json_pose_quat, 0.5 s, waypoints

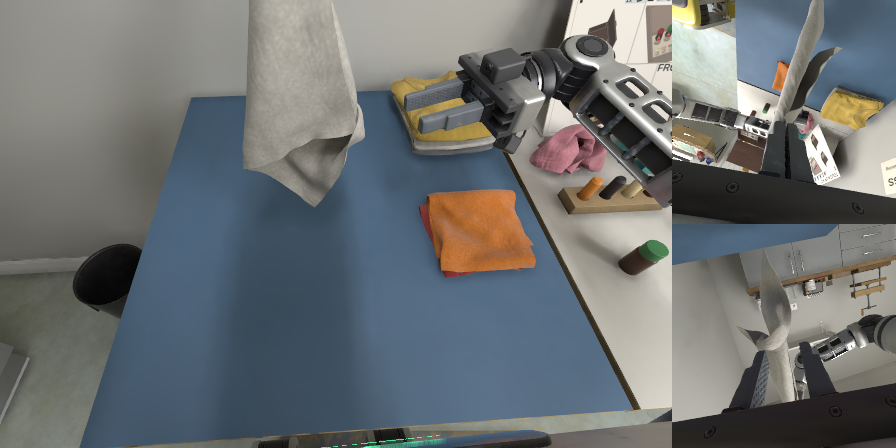R 444 -140 296, -19 98 -10, -98 -19 0, 34. L 446 26 539, -14 -50 -86, 99 1 -17, 2. Base. Head -5 55. Camera 112 -6 546, 57 -5 -82, -9 -100 0
{"right": {"position": [0.444, -0.140, 0.296], "rotation": [0.425, -0.574, 0.472, 0.517], "gripper": 0.034}, "left": {"position": [0.446, 0.026, 0.539], "rotation": [0.123, 0.662, 0.700, -0.238], "gripper": 0.002}, "base": [0.000, 0.000, 0.000], "head": [-0.088, 0.959]}

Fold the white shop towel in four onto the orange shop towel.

{"right": {"position": [0.441, -0.138, 0.291]}, "left": {"position": [0.442, 0.027, 0.535], "rotation": [0.124, 0.717, 0.646, -0.231], "gripper": 0.000}}
